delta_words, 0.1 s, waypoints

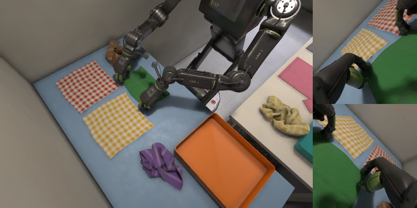R -138 802 585, -1 100 -1, -63 -1 -77, 25, tips 15 27 125, 24 67 125, 6 67 125, -10 41 66, -22 39 60. L -6 804 428, 0 100 0, 86 0 51, 25, tips 15 -27 124, 24 -67 125, 6 -67 125, -10 -40 66, -21 -39 59. Base. Camera 830, 5 88 46, 100 -5 0

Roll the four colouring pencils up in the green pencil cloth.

R down 9 near 1 tipaway 0 close 1t500500500i500500500m500499500r500500499l500500500 L down 9 near 1 tipaway 0 open 1t500500500i500500500m500500500r500500501l500500499 B500500500
